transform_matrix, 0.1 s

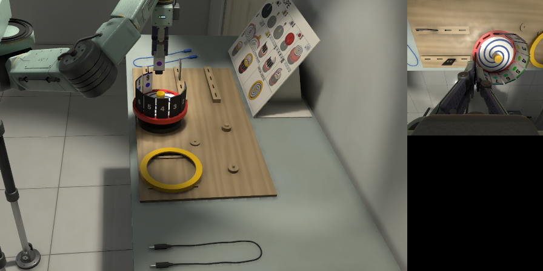R 617 32 198, 0 0 -100, -1 -100 0, 2. Base. Camera 509 -1135 826, 17 77 -61, 99 -15 9
matrix: 1.000 -0.008 -0.001 0.617 -0.008 -1.000 -0.001 0.032 -0.001 0.001 -1.000 0.198; gripper: 0.002
base: 0.000 0.000 0.000

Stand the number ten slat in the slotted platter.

matrix: 1.000 -0.010 0.000 0.617 -0.010 -1.000 -0.001 0.032 0.000 0.001 -1.000 0.192; gripper: 0.000
